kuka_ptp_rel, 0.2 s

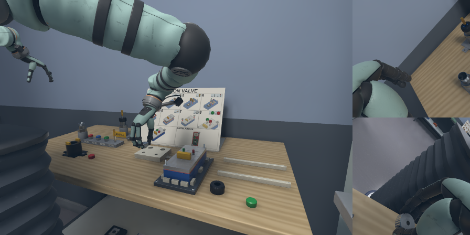R joints 47 59 -61 96 143 -119 -81, 336 -264 123, 0 1 -100, -96 27 0, 18, tips 13 22 105, 20 52 105, 5 54 106. L joints 30 92 -22 122 93 -77 66, 429 361 328, 0 0 -100, -100 0 0, 81, tips 13 10 103, 18 -89 104, 3 -90 105. Torso joints 400. Base. Camera -129 -592 321, 89 41 -21, 41 -91 -3

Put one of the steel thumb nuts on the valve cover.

R: PTP_REL {A1 0.11, A2 2.07, A3 -0.62, A4 -1.32, A5 0.74, A6 -5.74, A7 -6.71}
R: GRIP(3.2)
